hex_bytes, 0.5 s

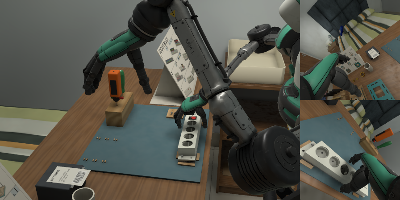R 136 702 1162, 8 98 16, -98 4 21, 81, tips 15 -3 125, 23 92 125, 7 95 125, -10 40 66, -21 39 59. L -73 313 678, 0 100 1, 98 1 -20, 96, tips 15 12 123, 21 -106 124, 4 -106 125, -13 -107 122, -28 -104 102. Base. Camera 775, -1 45 89, 100 3 0

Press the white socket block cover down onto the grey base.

8418149737EC7F480142180083D7FA8087F18028007C28027F38007FF7FB7F2808800800800800800800000800800800800800800800800800800800800800800800800800800
